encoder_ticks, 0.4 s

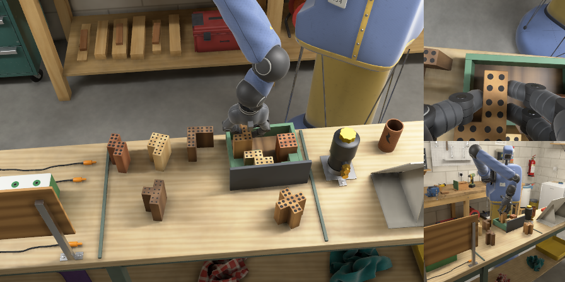R joints 126 17 -130 103 -71 40 39, 683 -120 134, -28 -17 -94, -56 83 2, 21, tips 0 -22 175, 15 21 177, -15 22 178. Torso joints 614. Base. Camera 1534 279 1258, -53 -33 -78, -49 87 -3
3476,2240,573,3224,1237,2509,2497,21,0,-22,175,15,21,177,-15,22,178,614,0,0,2048

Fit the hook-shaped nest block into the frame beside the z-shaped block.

3451,2234,561,3225,1261,2486,2513,7,0,-5,168,15,6,172,-15,6,172,615,0,0,2048
